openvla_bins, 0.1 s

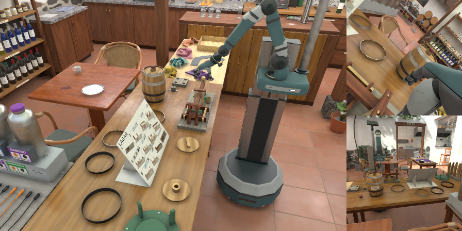R 207 -260 1766, -3 81 58, -97 -16 16, 96, tips 15 -10 124, 21 100 126, 5 104 126. Base. Camera 1049, 0 -82 -57

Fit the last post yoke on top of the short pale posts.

131 124 125 128 128 128 255 128 128 128 128 128 128 128 128 128 128 128 128
